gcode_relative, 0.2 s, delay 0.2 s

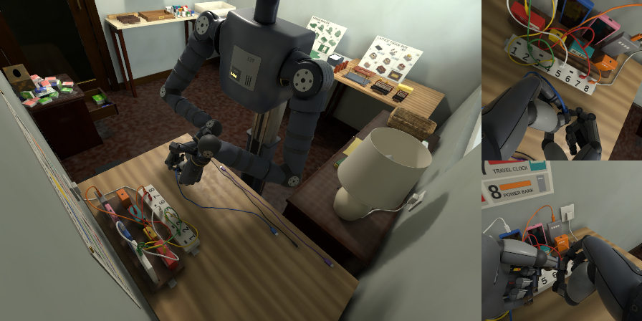R 412 -17 164, 57 40 -72, 66 -74 11, 3, tips 18 34 106, 19 58 107, 6 45 63, -10 43 56, -22 42 51. L 414 -9 180, -8 -80 -60, -56 -46 69, 0, tips 15 -33 125, 17 -52 126, 7 -43 65, -9 -41 57, -21 -40 52. Base. Camera 708 497 856, -56 -42 -72, -69 71 12

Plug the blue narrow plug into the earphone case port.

T1 G91 G1 X0.0 Y0.0 Z0.0 A0.0 B0.0 C0.0 S8.4
T1 M100 (thumb) 0.0 -2.9 0.8
T1 M100 (index) -1.0 4.3 0.1
T2 G91 G1 X0.0 Y0.0 Z0.0 A0.0 B0.0 C0.0 S0.3
T2 M100 (middle) 0.0 -0.9 -0.5
T2 M100 (little) -0.2 -0.7 -1.0
